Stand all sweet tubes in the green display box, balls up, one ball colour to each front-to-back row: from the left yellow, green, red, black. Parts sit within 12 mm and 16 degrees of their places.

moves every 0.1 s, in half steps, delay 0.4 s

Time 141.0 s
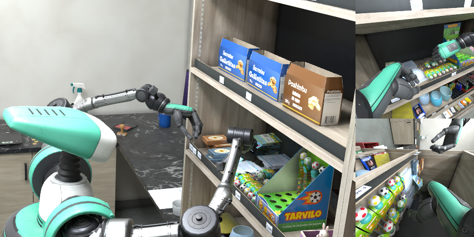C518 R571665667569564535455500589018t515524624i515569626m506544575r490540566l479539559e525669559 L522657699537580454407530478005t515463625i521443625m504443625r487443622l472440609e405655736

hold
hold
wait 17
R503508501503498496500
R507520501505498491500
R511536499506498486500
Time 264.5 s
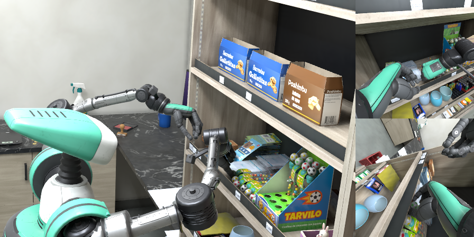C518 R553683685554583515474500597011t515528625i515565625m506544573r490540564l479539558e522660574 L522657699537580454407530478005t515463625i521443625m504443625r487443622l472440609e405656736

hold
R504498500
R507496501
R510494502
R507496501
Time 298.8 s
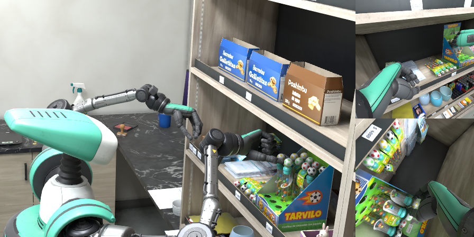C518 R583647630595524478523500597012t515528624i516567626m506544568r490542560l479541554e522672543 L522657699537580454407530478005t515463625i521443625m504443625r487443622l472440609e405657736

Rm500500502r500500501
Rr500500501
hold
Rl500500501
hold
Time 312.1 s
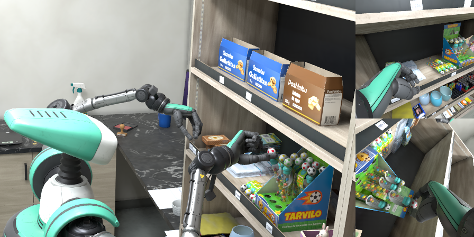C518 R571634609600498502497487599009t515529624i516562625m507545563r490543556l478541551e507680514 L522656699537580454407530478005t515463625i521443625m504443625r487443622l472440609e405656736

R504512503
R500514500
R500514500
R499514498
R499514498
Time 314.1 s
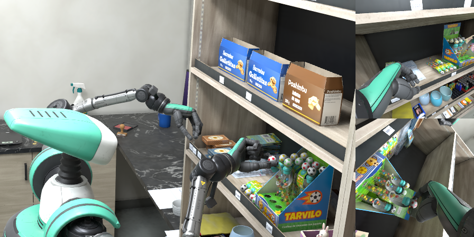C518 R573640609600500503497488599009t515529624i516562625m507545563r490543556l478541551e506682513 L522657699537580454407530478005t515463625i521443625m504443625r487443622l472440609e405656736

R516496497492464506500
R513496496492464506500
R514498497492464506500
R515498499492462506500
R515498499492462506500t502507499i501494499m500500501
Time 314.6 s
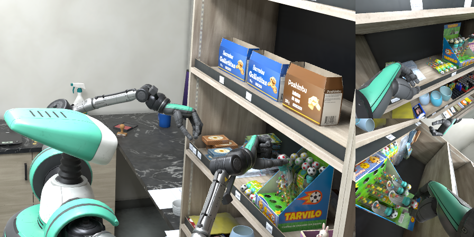C518 R579639610596511525475495597009t515529624i516562625m507545563r490543556l478541551e506679514 L522657699537580454407530478005t515463625i521443625m504443625r487443622l472440609e405656736

R515504499492464506500
R516510501494466505500
R517514503495466507500
R517520503495474509500
R518526505496484511500
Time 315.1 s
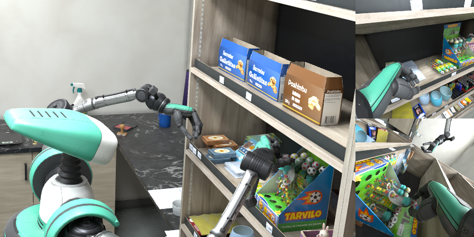C518 R583639610583519553446499584010t515529624i516563625m507545563r490543556l478541551e511680519 L522657699537580454407530478005t515463625i521443625m504443625r487443622l472440609e405656736

R515524504497494508500
R508516503t500505499i500494499e501498502
R503506501499500503500t500502500i500498500
Rt500499500i500501500
Rt500499500i500501500
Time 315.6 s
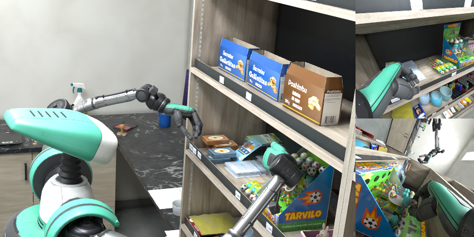C518 R587644612567526569429497570009t515529624i516563626m507545564r490543556l478541551e517681529 L523657699537580454407530478005t515463625i521443625m504443625r487443622l472440609e405656736

Rt500498500i500502500
Rt500498500i500502500
Rt501497500i500503500
Rt501499500m500499503r500498502l500499502
Rm500500506r500498506l500499503
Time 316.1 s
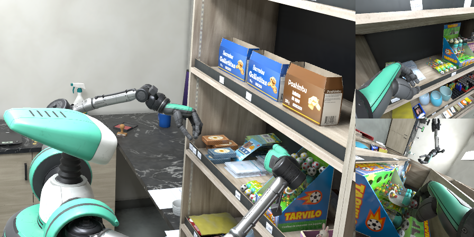C518 R587646612566528569428497570012t515528624i516565626m507545564r490543556l478541551e517680529 L522657699537580454407530478005t515463625i521443625m504443625r487443622l472440609e405656736

Ri500501499r500500505
Rt499500500m499500503r500499503l501499505
R500496500m499500502r500500502
R499494498m500500502r500500502l500499504
Rm500500502r500500502
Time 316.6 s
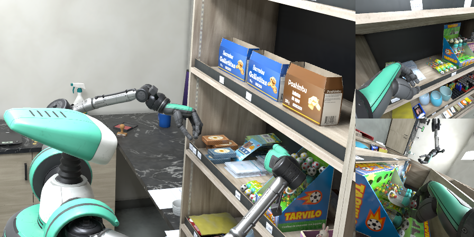C518 R587646612566528569429497570015t516526624i516568626m507544568r490541560l478540554e517680529 L522657699537580454407530478005t515463625i521443625m504443625r487443622l472440609e405656736

R500498500m500500502r500500502
Rm500500502r500500502l501500501
Rm500500502r500500502
Rm500500502
R496498495r500499501
R491494491
R483490484500502500500
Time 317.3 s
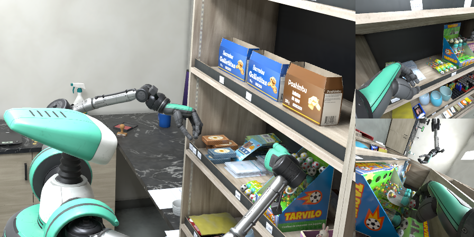C518 R587645612566528569429497570016t515526624i516569625m506544572r490541565l479539559e518680530 L522657699537580454407530478005t515463625i521443625m504443625r487443622l472440609e405656736

R474486479
R469484482499508498500t500498500i499501500
R466480494499518498500
R463476511497528499500
R461476525496534500500
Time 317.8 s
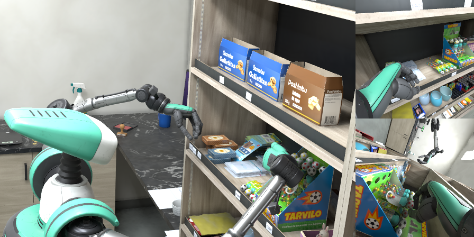C518 R585644610567528569429497571016t515526624i516569625m506544574r490540566l479539559e517680528 L523657699537580454407530478005t515463625i521443625m504443625r487443622l472440609e405656736

R458484547495534503500
R456494570495530507500e501468506
R455504591494528512500e516462528
R453508600495526513500e522458545
R457516603494524514500e530462561
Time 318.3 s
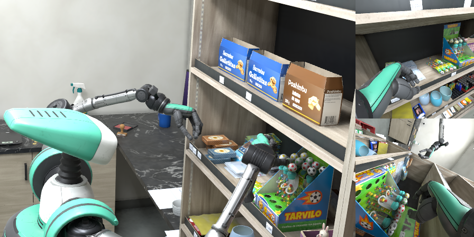C518 R577639610580529553445499584018t515524624i515569625m506544574r490540566l479539559e512678521 L522656699537580454407530478005t515463625i521443625m504443625r487443622l472440609e405656736

R466518599494524516500e529462568
R491528582494522516500e525466570
R528550558494520519500e521488557
R559564538494516521500e519504549
R572572530496514520500e517514539
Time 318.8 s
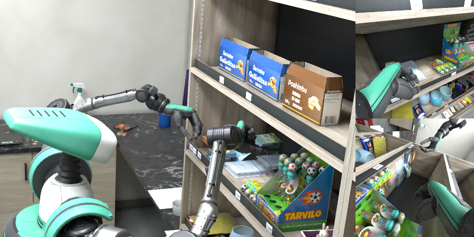C518 R566641633586540531466500594018t515524624i515569625m506544574r490540566l479539559e516669529 L522657699537580454407530478005t515463625i521443625m504443625r487443622l472440609e405656736

R570572521498512519500
R559566516498508519500
R543554510496504515500
R528538507498502510500
R514524502499500507500
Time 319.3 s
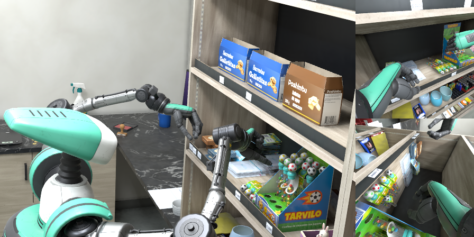C518 R576656645582556516481500598018t515524624i515569625m506544574r490540566l479539559e521666543 L523656699537580454407530478005t515463625i521443625m504443625r487443622l472440609e405656736

hold
hold
R498498501
hold
hold
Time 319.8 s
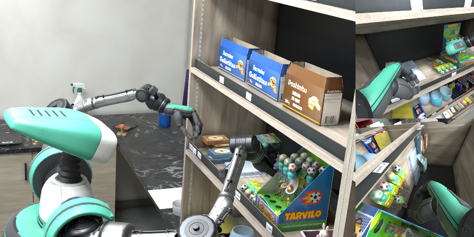C518 R584667647575564512484500599018t515524624i515569625m506544574r490540566l479539559e523670549 L522657699537580454407530478005t515463625i521443625m504443625r487443622l472440609e405656736

hold
R480498505499496503500
R459496511497492508500
R431494522496486515500
R410492530496482520500
R401492535494480521500e500484513 Le499500498
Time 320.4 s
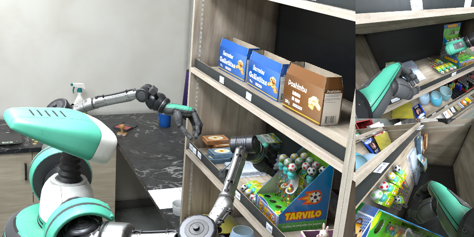C518 R584667647575564512484500599018t515524624i515569625m506544574r490540566l479539559e523670549 L522657699537580454407530478005t515463625i521443625m504443625r487443622l472440609e405656736

R410498530494482521500e499486512
R441514524496486515500 Le503504501
R471528518498492510500
R496540511
R507528505
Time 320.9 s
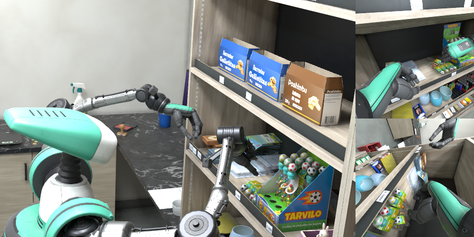C518 R564666654564575519470501595018t515524624i515569625m506544574r490540566l479539559e523668551 L522657699537580454407530478005t515463625i521443625m504443625r487443622l472440609e405656736

R507518501
hold
hold
hold
hold
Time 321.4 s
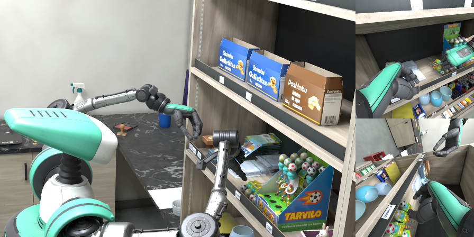C518 R559673657558579521466500594018t515524624i515569625m506544574r490540566l479539559e524670552 L523657699537580454407530478005t515463625i521443625m504443625r487443622l472440609e405656736

R503510505501504497500
R506520513501506497500
R507528514501508497500
R506530513503508496500
R503526507e501506497
R504520503499502498500e499502494
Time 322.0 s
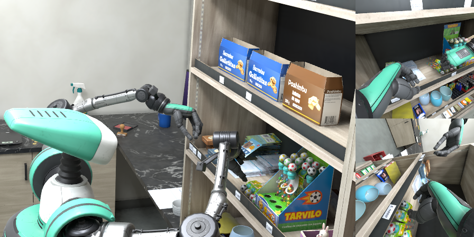C518 R559673658559578521467500594018t515524624i515569625m506544574r490540566l479539559e524671552 L522657699537580454407530478005t515463625i521443625m504443625r487443622l472440609e405656736

R501508506
R498502514
R497498517
R497500517
R501504506
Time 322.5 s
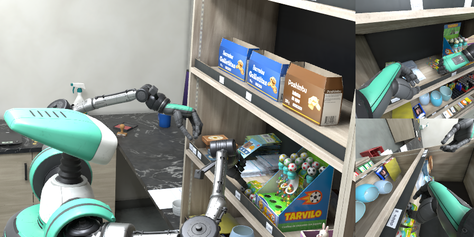C518 R560680660561577519471500596018t515524624i515569625m506544574r490540566l479539559e524672552 L522657699537580454407530478005t515463625i521443625m504443625r487443622l472440609e405657736

R506508495
R509514491
R508514494
R505508497
hold
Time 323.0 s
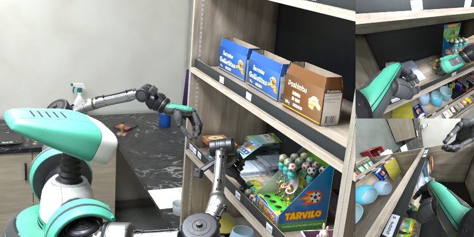C518 R560681664561577518471500596018t515524624i515569625m506544574r490540566l479539559e525672555 L522657699537580454407530478005t515463625i521443625m504443625r487443622l472440609e405657736

hold
Rt500503500i500498500
R500500500t500506500i500496500
Ri500496500
Rt500505500i500495500
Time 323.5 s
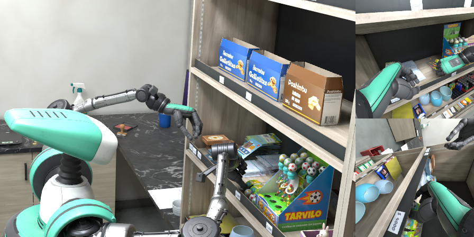C518 R562683662561577518471500596018t515524624i515569625m506544574r490540566l479539559e525674554 L522657699537580454407530478005t515463625i521443625m504443625r487443622l472440609e405657736

Rt500504500i500495500
Rt500501500i500499500
Rm500500499r500500499l500500499
hold
hold
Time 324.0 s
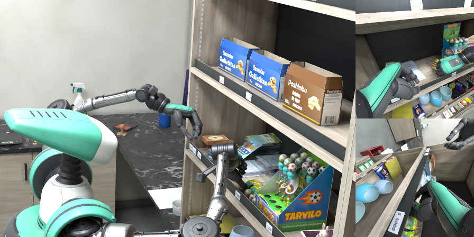C518 R562683662561577518471500596011t515529624i515566625m506544574r490540566l479539559e525674554 L522657699537580454407530478005t515463625i521443625m504443625r487443622l472440609e405657736

hold
R498498501502500499500
R497490499502500495500m500500499
R495480498504500489500
R492464497506500481500r500501499
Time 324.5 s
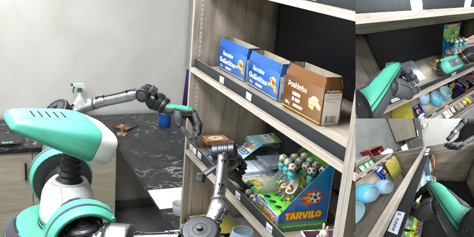C518 R562683662561577518471500596011t515529625i515566626m506544573r490540565l479539559e525674554 L522657699537580454407530478005t515463625i521443625m504443625r487443622l472440609e405657736

R492454497509502473500t500503499i500497499
R494444496508502467500
R497442499509500464500
R503442501509498464500i500498500e495484489
R510444502511500463500e494484487
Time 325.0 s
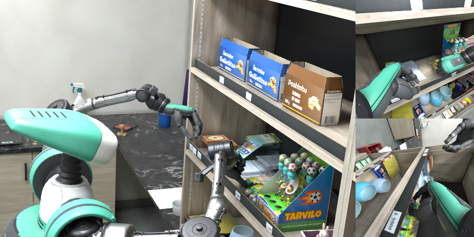C518 R561680662567572520471500596011t515529625i515566626m506544572r490540565l479539559e525673553 L522657699537580454407530478005t515463625i521443625m504443625r487443622l472440609e405657736

R515446504511500463500e496494491
R519454506511500463500e499502498
R526458507511500463500
R531462509511500463500
R536468509509500464500
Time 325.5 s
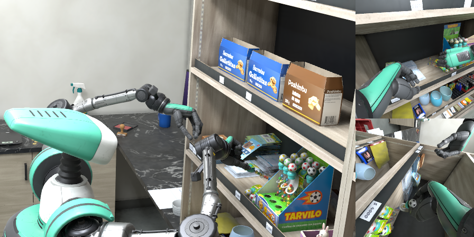C518 R562664662585547525472500596010t515530624i515565626m506544572r490541564l479539559e523669549 L522656699538580454407531478005t515463625i521443625m504443625r487443622l472440609e405656736

R534472510509500464500
R529480508508500471500
R521486506506500479500
hold
R503496501
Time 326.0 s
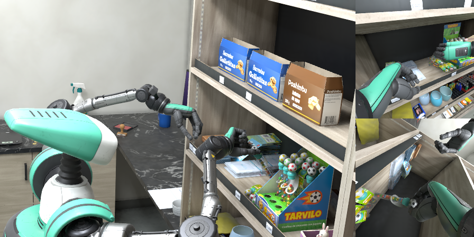C518 R569653665595516528472499596010t515530624i515565626m506544572r490541564l479539559e524671549 L522657699537580454407530478005t515463625i521443625m504443625r487443622l472440609e405657736

hold
hold
hold
hold
hold
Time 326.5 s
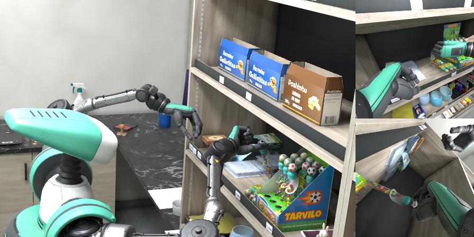C518 R574649666596500528472500596010t515530624i515565626m506544572r490541564l479539559e524674550 L522657699537580454407530478005t515463625i521443625m504443625r487443622l472440609e405657736

hold
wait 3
Rt501505499i501494498l500500499
R500496500t502510498i502490497m500500497r500500498l500500498
R499494498t502513497i502487496r500500497l501500497
R495484498m500500497
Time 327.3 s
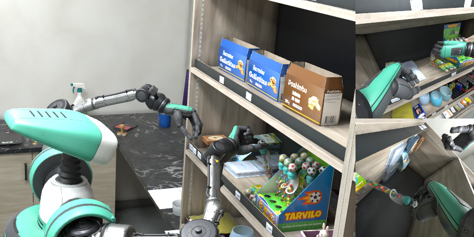C518 R574649666596500528472500596010t515530624i515565626m506544572r490541564l479539559e524673550 L522657699537580454407530478005t515463625i521443625m504443625r487443622l472440609e405657736

R489474496m500500497r500500497l501501498
R472460493m500500497r500500497l500500498
R456450488500502500500m500500497l500500498
R438444483499506503500m500500497r500501497l500500498
R423448479500510504500e490460498
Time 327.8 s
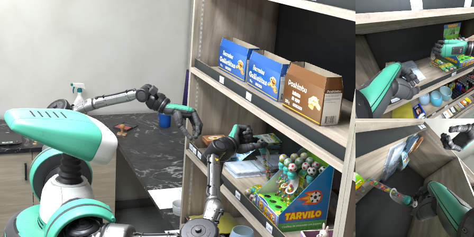C518 R573647666596500528472500596007t515531624i515563625m507544569r490541561l479539556e524673550 L522657699537580454407530478005t515463625i521443625m504443625r487443622l472440609e405657736

R412458478503516505500m500500497l500501498e490458503
R409470473506522504500m500501498r499501498
R427482460507522501500
R452494443505520502500
R489498423505514502500t500512497r500501499l500501499
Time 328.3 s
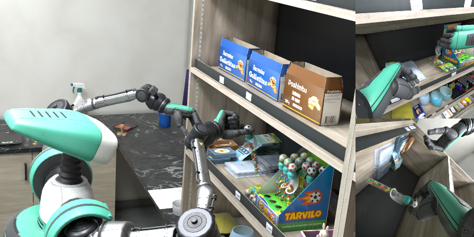C518 R560635662597502524476499597007t515531624i515563625m507544565r490541557l479540553e523666550 L522657699537580454407530478005t515463625i521443625m504443625r487443622l472440609e405657736

R514500409503508501500
R525502401501506502500
R523500400501506502500e468522411
R522500403e461522415
R523500405500504500500e455524415
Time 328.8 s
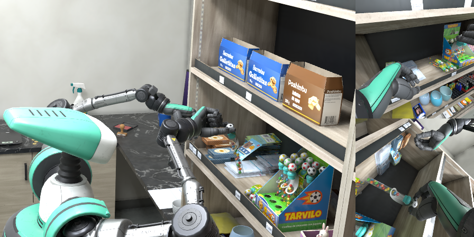C518 R547632648600503509491494599008t515531624i515563625m507545563r490542556l478541551e520661546 L522657700537580453407530478005t515463625i521443625m504443625r487443622l472440609e405656736

R523498405500506500500
R523500405
R521500410501504502500
R520500417
R519500429
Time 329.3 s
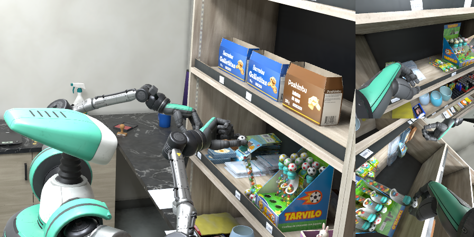C518 R553632623600502505495494600008t515531624i515563625m507545563r490543555l478542551e512667523 L522656699537580454407530478005t515463625i521443625m504443625r487443622l472440609e405657736

R519500438
R514498451
R510498466
R505498482
hold
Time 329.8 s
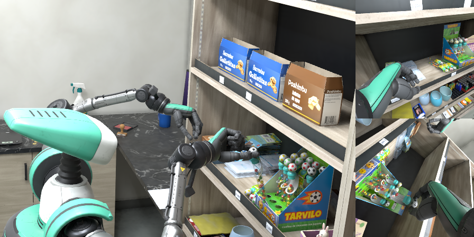C518 R559632602600503503497493600008t515531624i515563625m507545563r490543555l478542551e498674507 L522656699537580454407530478005t515463625i521443625m504443625r487443622l472440609e405656736

R500500500
hold
hold
hold
hold
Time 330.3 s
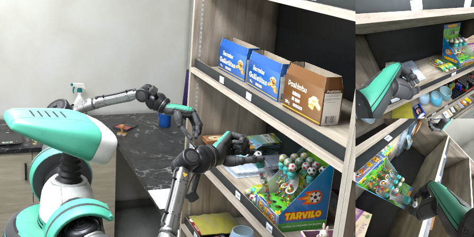C518 R561632595600503503498493600008t515531624i515563625m507545563r490543555l478542551e493675503 L522657699537580454407530478005t515463625i521443625m504443625r487443622l472440609e405656736

hold
hold
hold
R503504501504502494500
R506508504506502488500t502511497i502490498
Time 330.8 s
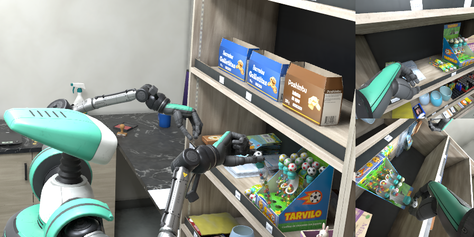C518 R561632596600503503498493600008t515531624i515563625m507545563r490543555l478542551e493675503 L522657699537580454407530478005t515463625i521443625m504443625r487443622l472440609e405656736

R518510509506500488500t501510497i501491498
R533506513505500491500t501509497
R547504515502500495500t501508498i501492498
R554504516
R546502513t501507498
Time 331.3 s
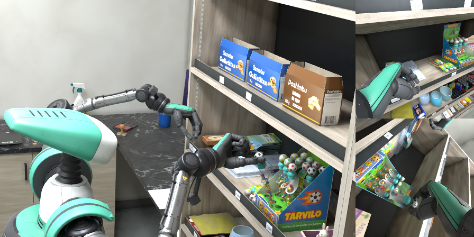C518 R561633596600498502498491600008t515531624i516564625m507545563r490543555l478542551e492676502 L522657699537580454407530478005t515463625i521443625m504443625r487443622l472440609e405656736

R534500510
R516498506
hold
hold
R499500498
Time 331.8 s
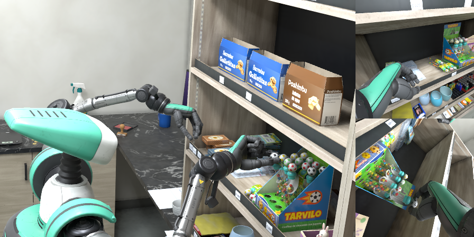C518 R573634600600496502498490599008t515531624i515564625m507545563r490543555l478542551e497677506 L523657699537580454407530478005t515463625i521443625m504443625r487443622l472440609e405656736

hold
hold
hold
hold
hold
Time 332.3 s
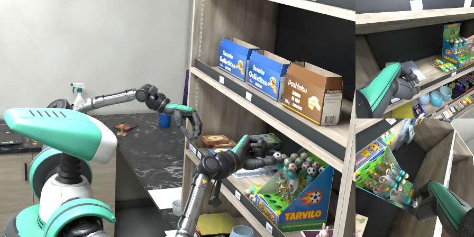C518 R574634600600495502498490599008t515531624i515564625m507545563r490543555l478542551e499677507 L522657699537580454407530478005t515463625i521443625m504443625r487443622l472440609e405656736

hold
hold
R503504501
R504510500
R504514500
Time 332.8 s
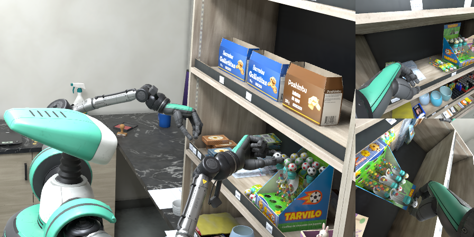C518 R574634600600495502498490599008t515531624i515564625m507545563r490543555l478542551e499677507 L522657699537580454407530478005t515463625i521443625m504443625r487443622l472440609e405656736

R502514499
R500514500
R498512501
R498514501
R499514498
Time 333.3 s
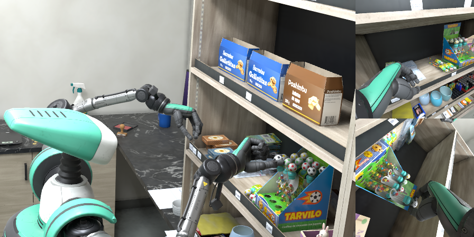C518 R575636600600495502498490599008t515531624i515564625m507545563r490543555l478542551e498677506 L522657699537580454407530478005t515463625i521443625m504443625r487443622l472440609e405656736

R499510498
hold
hold
hold
hold
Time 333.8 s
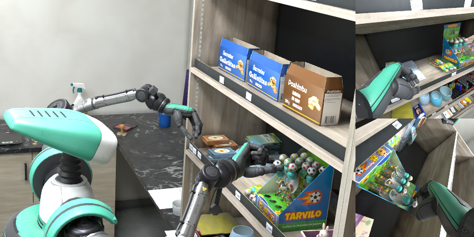C518 R575640600600495502498490599008t515531624i515564625m507545563r490543555l478542551e497678505 L522657699537580454407530478005t515463625i521443625m504443625r487443622l472440609e405656736

hold
hold
R498498501
hold
hold
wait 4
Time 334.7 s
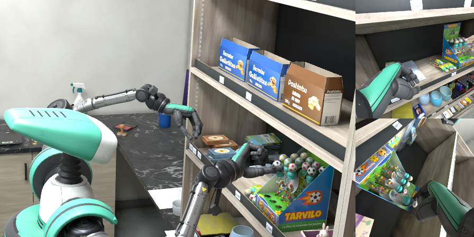C518 R574640600600495502498490599008t515531624i515564625m507545563r490543555l478542551e497679505 L522657699537580454407530478005t515463625i521443625m504443625r487443622l472440609e405656736

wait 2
R513496500498496505500
R522492500494492512500e509486509 Le500500500
R530490501493484517500
R530490501491478518500
R526494499491470513500
R519496498491466509500
R515496495492464506500
R514496497492462506500
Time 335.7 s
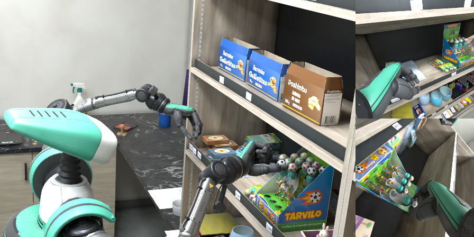C518 R578639601600502507493493599008t515531624i515564625m507545563r490543555l478542551e498676507 L522657699537580454407530478005t515463625i521443625m504443625r487443622l472440609e405656736

R515496499491462504500
R516496501491462504500
R516500501492464506500
R516504501492464506500
R518510500494464505500
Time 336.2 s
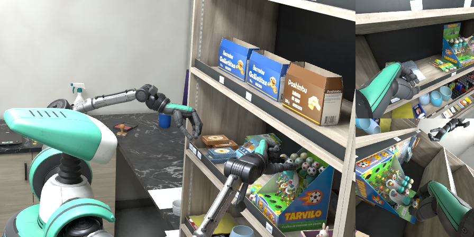C518 R583638601593512534466499594008t515531624i515564625m507545563r490543555l478542551e502676510 L522656699537580454407530478005t515463625i521443625m504443625r487443622l472440609e405656736

R519514502495466507500e532488542
R520522504495476509500e524490535
R518524505496486511500
R513524505498494510500
R508516503498498505500t501505499i501494498r500500501l500500501
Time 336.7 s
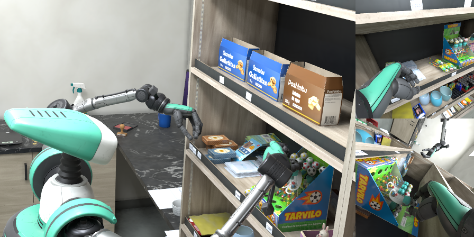C518 R587639602577519561437502578008t515531624i515564625m507545563r490543555l478542551e510676519 L522657699537580454407530478005t515463625i521443625m504443625r487443622l472440609e405656736

Rt500502500i500498500r500500501l500500501
Rt500499500i500501500r500500499l500500499
Rt500499500i500502500r500500499l500500499
Rt500498500i500502500
Rt500498500i500502500
